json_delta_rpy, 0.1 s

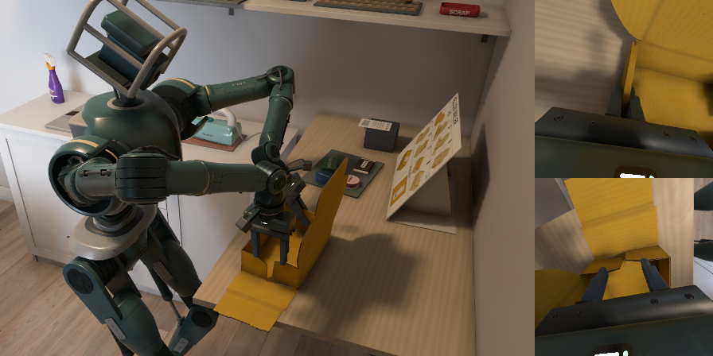R 446 -132 993, 5 0 -100, -99 16 -5, 58. L 481 87 957, 61 -9 -79, -14 -99 0, 9. Base. Camera 692 -993 1726, -25 83 -51, 95 30 3

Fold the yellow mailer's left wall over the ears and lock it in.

{"right": {"grip": 0.54}, "left": {"position": {"x": 0.1, "y": 0.0, "z": -2.3}, "grip": 0.07}}
